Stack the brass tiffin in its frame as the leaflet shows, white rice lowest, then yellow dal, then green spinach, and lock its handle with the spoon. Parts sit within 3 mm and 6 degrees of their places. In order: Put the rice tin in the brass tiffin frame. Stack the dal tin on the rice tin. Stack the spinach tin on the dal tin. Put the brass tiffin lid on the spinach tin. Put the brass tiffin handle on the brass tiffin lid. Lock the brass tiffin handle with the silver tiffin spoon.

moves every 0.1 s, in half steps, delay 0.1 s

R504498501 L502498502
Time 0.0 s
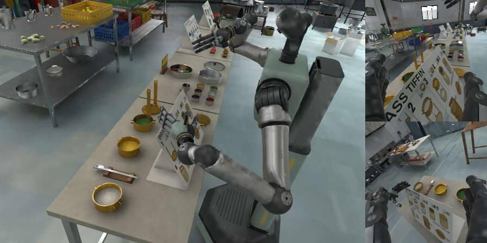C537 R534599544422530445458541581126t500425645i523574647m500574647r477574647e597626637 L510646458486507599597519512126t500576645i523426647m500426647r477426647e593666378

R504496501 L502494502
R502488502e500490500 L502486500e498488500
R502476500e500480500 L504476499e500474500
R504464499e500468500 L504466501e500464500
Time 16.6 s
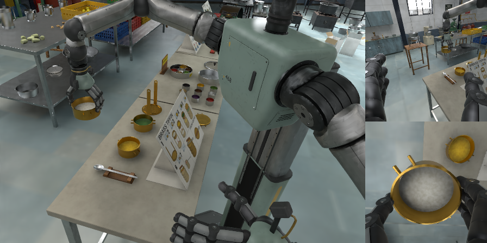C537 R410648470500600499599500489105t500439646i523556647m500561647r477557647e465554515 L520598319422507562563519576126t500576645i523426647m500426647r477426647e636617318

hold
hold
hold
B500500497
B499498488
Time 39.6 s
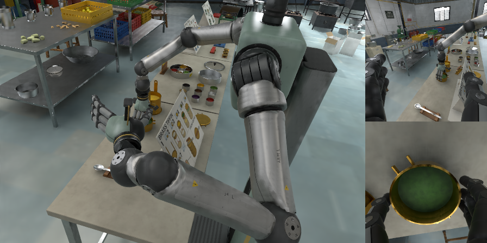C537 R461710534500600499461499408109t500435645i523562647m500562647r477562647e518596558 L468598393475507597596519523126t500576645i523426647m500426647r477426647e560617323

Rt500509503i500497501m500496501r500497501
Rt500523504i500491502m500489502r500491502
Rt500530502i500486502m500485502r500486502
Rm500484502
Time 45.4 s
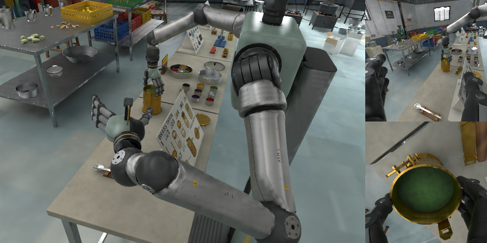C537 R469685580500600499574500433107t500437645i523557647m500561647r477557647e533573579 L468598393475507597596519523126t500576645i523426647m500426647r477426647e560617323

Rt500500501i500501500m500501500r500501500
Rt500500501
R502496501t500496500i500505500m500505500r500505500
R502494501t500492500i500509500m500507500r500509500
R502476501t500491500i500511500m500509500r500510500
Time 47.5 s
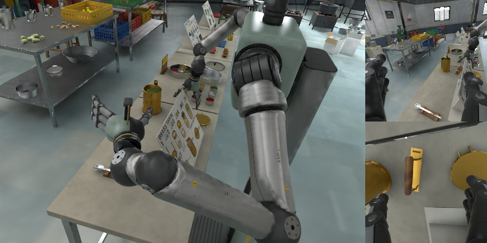C537 R524692566484598508595518473126t500424645i523574647m500574647r477574647e585575595 L468598393475507597596519523126t500576645i523426647m500426647r477426647e560617322

R585562480494480484500
R578558480492482483500
R569552482494482486500e497522497
R551538487496486491500e503522497
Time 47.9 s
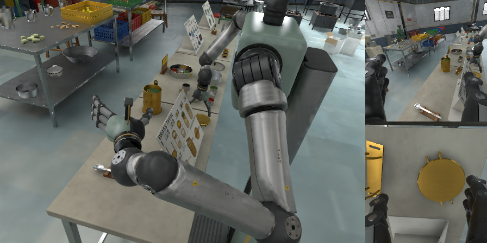C537 R541706562496600501599505487126t500424645i523574647m500574647r477574647e585579595 L468598393475507597595519523126t500576645i523426647m500426647r477426647e560617322

R535524493498492493500e505516497
R518510497
R507502498498498499500
hold
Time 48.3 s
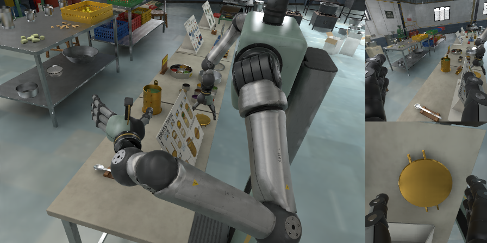C537 R548711560500600500600500493126t500424645i523574647m500574647r477574647e586582595 L468597393475507597595519523126t500576645i523426647m500426647r477426647e560617322

hold
R500512500
R501526502502500499500
R501530502
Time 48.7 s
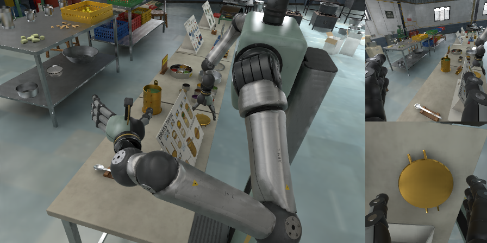C537 R547713561500600500600500494126t500424645i523574647m500574647r477574647e584584594 L468598393475507597595519523126t500576645i523426647m500426647r477426647e560617323

R502528501
R502524501
R502518501
R502510499
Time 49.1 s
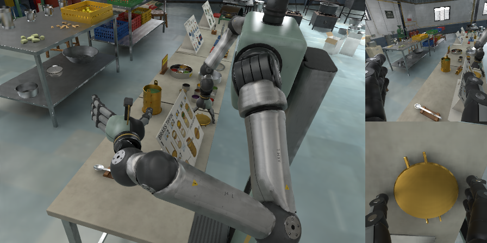C537 R547719561500600500600500494126t500424645i523574647m500574647r477574647e581586594 L468598393475507597595519523126t500576645i523426647m500426647r477426647e560617322

hold
hold
hold
Rt500504500i500497500m500496500r500497500
Rt500507500i500493500m500493500r500493500
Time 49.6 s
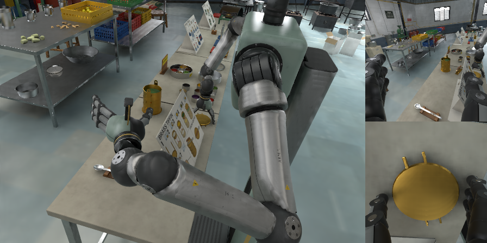C537 R547719561500600500600500493126t500424645i523574647m500574647r477574647e581587594 L468598393475507597595519523126t500576645i523426647m500426647r477426647e560617323

R502502499t500511500i500490500m500490500r500490500
Rt500512500i500489500m500490500r500489500
R502502501500500500500t500512501i500489500m500489500r500489500
R502502501t500511501i500490500m500490500r500490500
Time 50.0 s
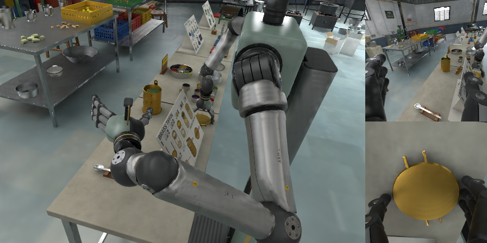C537 R547719560500600500600500493116t500431644i523564647m500564647r477564647e581587594 L468598393475507597595519523126t500576645i523426647m500426647r477426647e560617323

Rt500509501i500495500m500501500r500495500
Rt500497500i500495500r500495500
Rt500509503i500495501m500492501r500495501
Rt500521503i500488501m500484501r500488501
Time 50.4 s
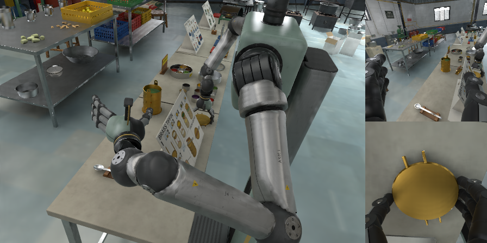C537 R547719560500600500600500493109t500435645i523558646m500562646r477558646e581587594 L468598393475507597595519523126t500576645i523426647m500426647r477426647e560617322

Rt500533502i500484501m500481501r500484501
R501500502i500485501r500485501
R499480502t500535500i500482501m500479501r500483501
R493456504500502500500r500483500
